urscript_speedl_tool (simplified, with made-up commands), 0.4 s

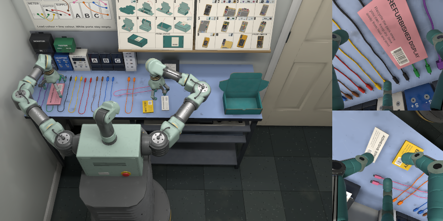R -62 1475 1146, 7 100 0, -100 7 -1, 52, tips 0 -34 147, 29 17 147, -29 17 147. L -704 1546 1255, 0 100 0, -100 0 1, 131, tips 0 73 147, 63 -37 146, -64 -37 147. Base. Camera 2421, -1 82 57, 100 1 0

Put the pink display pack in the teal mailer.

right: speedl(in_tool([0.000, 0.000, 0.000, 0.00, 0.00, 0.00]), a=5)
right: rq_move(162)
right: set_thumb([0.000, 0.000, 0.000])
right: set_index([0.000, 0.000, 0.000])
right: set_middle([0.000, 0.000, 0.000])
left: speedl(in_tool([-0.006, 0.011, 0.105, 0.00, 0.01, -0.01]), a=5)
left: rq_move(20)
left: set_thumb([0.000, 0.000, 0.000])
left: set_index([0.000, 0.000, 0.000])
left: set_middle([0.000, 0.000, 0.000])
set_base([0.000, 0.000, 0.000])
